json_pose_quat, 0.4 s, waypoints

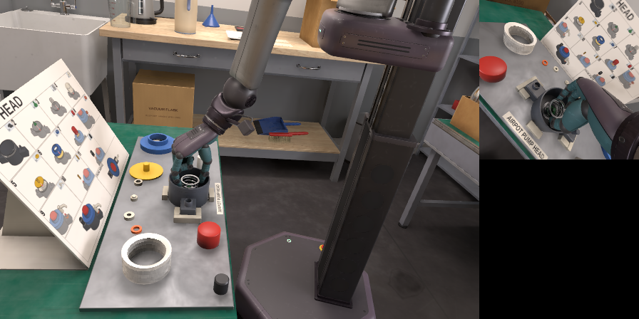R 390 320 60, 0 -1 -100, 81 59 -1, 25, tips 15 18 124, 15 71 125, 7 44 66, -9 41 59, -21 41 54. Camera 199 975 512, 11 -87 -49, -97 -19 12
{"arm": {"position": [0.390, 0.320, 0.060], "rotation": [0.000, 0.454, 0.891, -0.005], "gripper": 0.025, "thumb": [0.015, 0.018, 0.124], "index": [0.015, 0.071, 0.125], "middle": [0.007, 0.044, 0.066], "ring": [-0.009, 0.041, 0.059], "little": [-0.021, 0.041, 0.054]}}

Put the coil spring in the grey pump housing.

{"arm": {"gripper": 0.026, "thumb": [0.015, 0.016, 0.124], "index": [0.015, 0.073, 0.125], "middle": [0.007, 0.044, 0.067], "ring": [-0.010, 0.041, 0.059]}}
